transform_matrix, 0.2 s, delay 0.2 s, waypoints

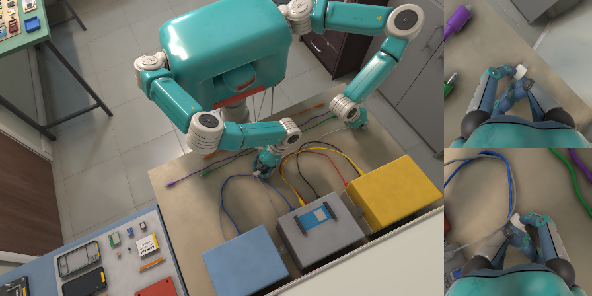R 403 -53 12, 12 -56 -82, -17 80 -57, 0, tips 0 24 80, 13 0 122, 0 -5 97, -12 0 122. L 377 395 12, 1 58 -82, 1 82 58, 0, tips 0 -24 79, 13 0 123, 0 5 97, -12 0 123. Base. Camera 774 -205 1021, -46 6 -89, 36 92 -13
right matrix: -0.978 -0.174 0.119 0.403 -0.210 0.802 -0.559 -0.053 0.002 -0.572 -0.820 0.012; gripper: 0.000; thumb: 0.000 0.024 0.080; index: 0.013 0.000 0.122; middle: 0.000 -0.005 0.097; ring: -0.012 0.000 0.122
left matrix: -1.000 0.005 0.011 0.377 0.011 0.815 0.579 0.395 -0.006 0.579 -0.815 0.012; gripper: 0.000; thumb: 0.000 -0.024 0.079; index: 0.013 0.000 0.123; middle: 0.000 0.005 0.097; ring: -0.012 0.000 0.123
base: 0.000 0.000 0.000

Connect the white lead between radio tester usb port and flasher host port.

right matrix: -0.978 -0.175 0.114 0.400 -0.209 0.803 -0.558 -0.041 0.006 -0.569 -0.822 0.017; thumb: 0.000 0.023 0.084; index: -0.002 0.000 0.114; middle: 0.000 -0.012 0.085; ring: 0.003 0.000 0.114
left matrix: -1.000 -0.003 -0.004 0.376 -0.005 0.816 0.579 0.394 0.001 0.579 -0.816 0.027; thumb: 0.000 -0.023 0.084; index: -0.001 0.000 0.116; middle: 0.000 0.011 0.086; ring: 0.003 0.000 0.115
base: 0.001 0.000 0.001
